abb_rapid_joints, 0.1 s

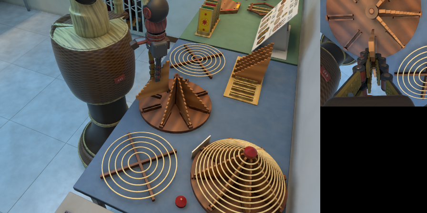R joints -5 0 36 116 1 29 -65, 426 37 199, -1 1 -100, 94 -35 -1, 5. Torso joints 289. Base. Camera 987 -455 825, -50 46 -73, 67 74 0
MoveAbsJ [-4.9,-0.2,35.6,116.0,0.9,29.0,-65.2], vmax, fine, tool0;
g_MoveTo 5.1;
Set_torso [288.5];
Set_base [0.0,0.0,0.0];

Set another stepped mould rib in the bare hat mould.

MoveAbsJ [-5.6,3.3,38.3,114.6,1.4,23.7,-64.9], vmax, fine, tool0;
g_MoveTo 0.0;
